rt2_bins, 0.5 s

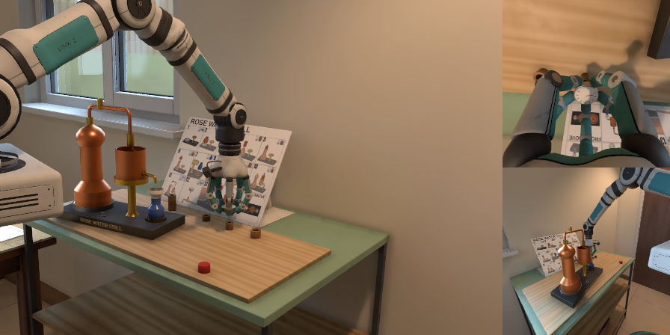R 678 113 74, 0 0 -100, 59 81 0, 35, tips 0 -25 147, 23 -8 146, 15 21 146, -16 21 147, -25 -8 146. Base. Camera -105 -936 492, 62 75 -23, 78 -63 3

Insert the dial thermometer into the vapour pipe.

0 103 177 191 129 127 134 223 128 128 128 128 128 128 128 128 128 128 129 128 128 128 128 128 128 128
